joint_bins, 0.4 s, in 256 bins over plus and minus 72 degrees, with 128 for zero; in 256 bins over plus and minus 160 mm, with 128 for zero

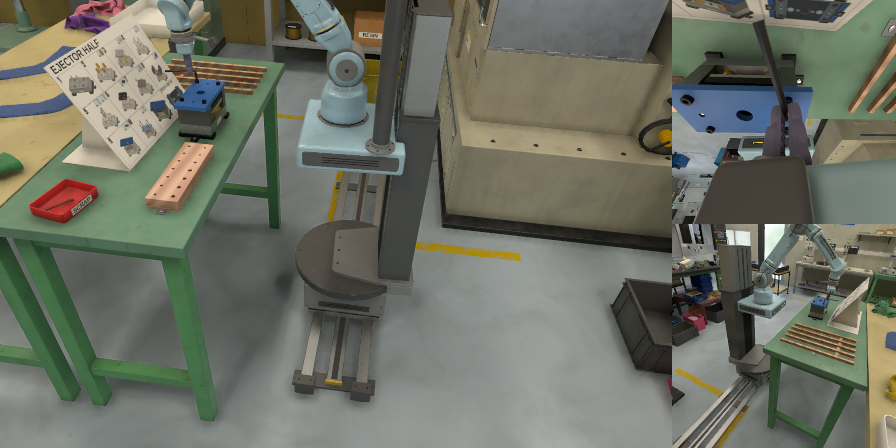R joints -5 29 -5 104 -13 60 -28, 541 11 977, -7 -1 -100, 19 -98 -1, 5. Torso joints 514. Base. Camera 17 1475 1597, 2 -78 -63, -100 -7 4

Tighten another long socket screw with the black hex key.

125 128 122 128 134 128 149 0 128 128 128 128
